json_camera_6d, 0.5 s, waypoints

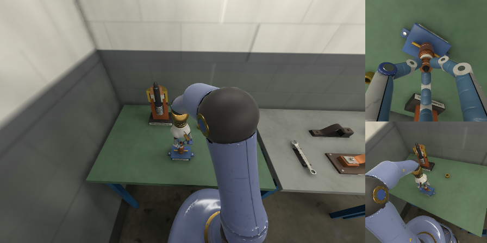R -10 111 724, 1 69 73, -100 -3 3, 15, tips 0 -16 146, 13 8 146, -14 8 146. Base. Camera 724, 0 -68 -73
{"arm": {"position": [-0.010, 0.111, 0.724], "rotation": [-0.041, 0.728, -0.685, -0.999, -0.026, 0.032], "gripper": 0.015, "thumb": [0.000, -0.016, 0.146], "index": [0.013, 0.008, 0.146], "middle": [-0.014, 0.008, 0.146]}, "base": [0.000, 0.000, 0.000]}

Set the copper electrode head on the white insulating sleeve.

{"arm": {"position": [-0.010, 0.114, 0.727], "rotation": [-0.040, 0.728, -0.684, -0.999, -0.026, 0.031], "gripper": 0.006, "thumb": [0.000, -0.014, 0.145], "index": [0.011, 0.006, 0.145], "middle": [-0.012, 0.007, 0.145]}, "base": [0.000, 0.000, 0.000]}
